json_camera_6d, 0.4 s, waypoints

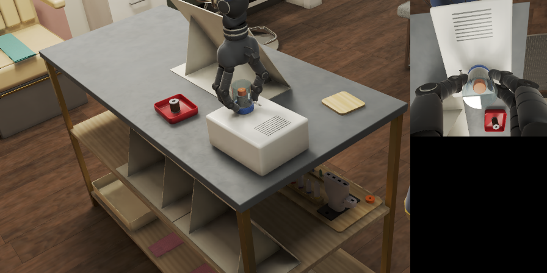R 99 -100 1401, 13 83 55, -89 35 -31, 41, tips 0 -33 176, 15 31 178, -15 31 178. Base. Camera 844, -14 -82 -55
{"arm": {"position": [0.099, -0.100, 1.401], "rotation": [0.447, 0.444, -0.777, -0.885, 0.346, -0.311], "gripper": 0.041, "thumb": [0.000, -0.033, 0.176], "index": [0.015, 0.031, 0.178], "middle": [-0.015, 0.031, 0.178]}, "base": [0.000, 0.000, 0.000]}

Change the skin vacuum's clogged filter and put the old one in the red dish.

{"arm": {"position": [0.099, -0.100, 1.403], "rotation": [-0.259, 0.567, -0.782, -0.957, -0.040, 0.288], "gripper": 0.026, "thumb": [0.000, -0.012, 0.169], "index": [0.015, 0.009, 0.172], "middle": [-0.015, 0.010, 0.172]}, "base": [0.000, 0.000, 0.000]}
